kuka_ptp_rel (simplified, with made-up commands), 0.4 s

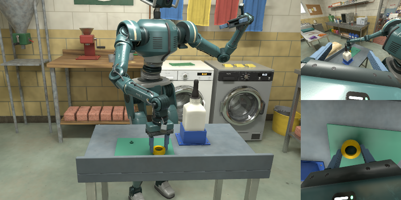R joints 47 30 -44 54 49 -84 -157, 554 -335 29, 0 -1 -100, -21 -98 1, 56. L joints 27 56 22 112 -47 83 -47, 360 272 540, 22 -96 -14, -94 -17 -29, 110. Torso joints 467. Base. Camera 1321 -881 567, -79 52 -32, 54 84 1

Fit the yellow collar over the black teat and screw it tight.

R: PTP_REL {A1 1.41, A2 2.71, A3 0.73, A4 7.86, A5 1.38, A6 -6.57, A7 1.94}
R: GRIP(45.7)
